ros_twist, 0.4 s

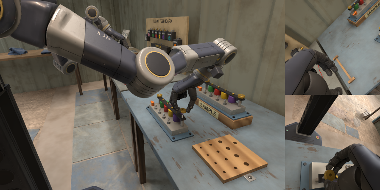R 501 -122 106, 0 0 -100, -86 51 0, 17, tips 15 29 124, 24 61 126, 6 61 125, -10 43 56, -22 42 51. L 375 345 254, 0 0 -100, -98 17 0, 32, tips 15 -23 124, 23 -71 126, 6 -70 125, -10 -41 66, -21 -39 59. Base. Camera 192 -610 425, 28 87 -41, 94 -32 -5

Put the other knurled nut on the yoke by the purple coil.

right_twist: {linear: {x: 0.000, y: 0.001, z: -0.024}, angular: {x: 0.00, y: 0.00, z: 0.00}}
right_gripper: {position: 0.002}
right_thumb: {thumb_x: 0.000, thumb_y: 0.000, thumb_z: 0.000}
right_index: {index_x: 0.000, index_y: 0.000, index_z: 0.000}
right_middle: {middle_x: 0.000, middle_y: 0.000, middle_z: 0.000}
right_ring: {ring_x: 0.000, ring_y: 0.000, ring_z: 0.000}
right_little: {little_x: 0.000, little_y: 0.000, little_z: 0.000}
left_twist: {linear: {x: 0.000, y: 0.000, z: 0.000}, angular: {x: 0.00, y: 0.00, z: 0.00}}
left_gripper: {position: 0.032}
left_thumb: {thumb_x: 0.000, thumb_y: 0.000, thumb_z: 0.000}
left_index: {index_x: 0.000, index_y: 0.000, index_z: 0.000}
left_middle: {middle_x: 0.000, middle_y: 0.000, middle_z: 0.000}
left_ring: {ring_x: 0.000, ring_y: 0.000, ring_z: 0.000}
left_little: {little_x: 0.000, little_y: 0.000, little_z: 0.000}
cmd_vel: {linear: {x: 0.000, y: 0.000}, angular: {z: 0.000}}
